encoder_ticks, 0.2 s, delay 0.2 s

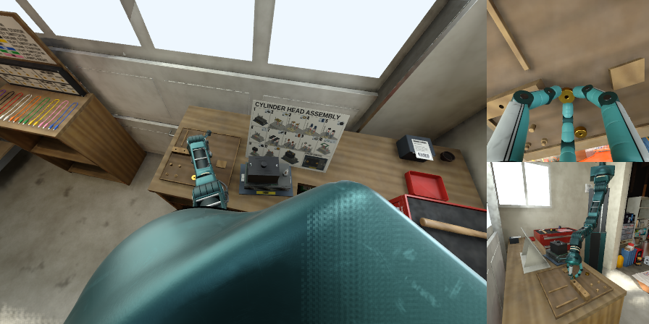R joints 20 30 52 8 -43 168, 577 -173 890, 0 0 -100, -98 21 0, 22, tips 0 -21 152, 16 9 153, -16 9 152. Torso joints 834. Base. Head -39 61. Camera 81 -42 1710, 37 -30 -88, -63 -77 0
2278,2389,2643,2136,1560,3957,22,0,-21,152,16,9,153,-16,9,152,834,0,0,2048,1600,2746

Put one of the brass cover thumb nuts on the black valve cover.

2341,2304,2945,2223,1316,3822,7,0,-17,151,10,6,150,-12,6,150,834,0,0,2048,1600,2746
